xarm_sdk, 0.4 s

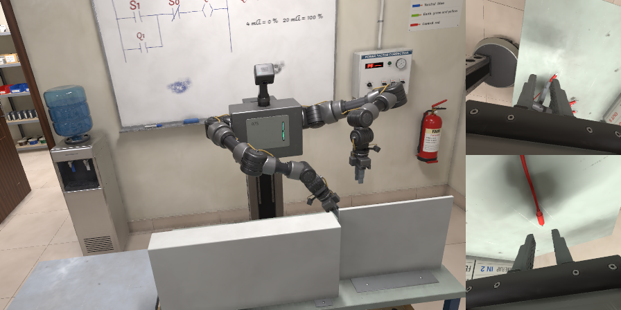R 452 267 58, 20 57 -80, -94 34 0, 28. L 400 361 211, 0 0 -100, 100 0 0, 24. Base. Camera 1724 -261 960, -92 4 -39, 8 99 -9
right.set_servo_cartesian([451.5, 266.6, 58.1, 179.7, 36.9, -110.3])
right.set_gripper_position(220)
left.set_servo_cartesian([399.9, 360.6, 211.0, -179.8, 0.1, 90.0])
left.set_gripper_position(189)
base.move(0.0, 0.0, 0.0)

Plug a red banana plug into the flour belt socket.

right.set_servo_cartesian([454.3, 272.6, 32.9, 180.3, 36.7, -112.6])
right.set_gripper_position(189)
left.set_servo_cartesian([399.9, 360.2, 211.3, -179.8, 0.1, 90.0])
base.move(0.2, 0.0, 0.0)
